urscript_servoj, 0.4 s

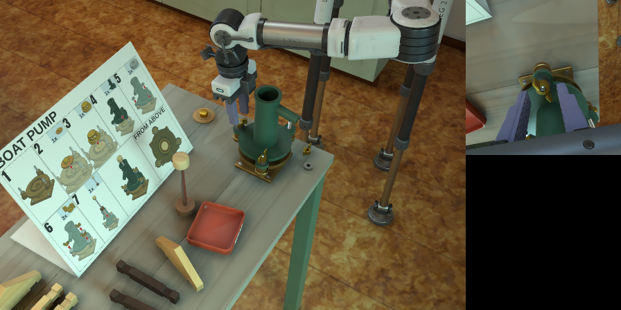R joints -17 98 95 108 87 90 15, 632 -260 879, 4 13 -99, -96 27 0, 34. Torso joints 616. Camera 1557 1 1787, -65 -19 -74, -29 96 0
servoj([-0.2942, 1.7041, 1.6573, 1.8898, 1.5097, 1.5756, 0.2608])
rq_move(176)
set_torso([0.616])

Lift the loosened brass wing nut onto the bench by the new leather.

servoj([-0.2896, 1.6837, 1.6866, 1.8909, 1.5391, 1.5532, 0.2540])
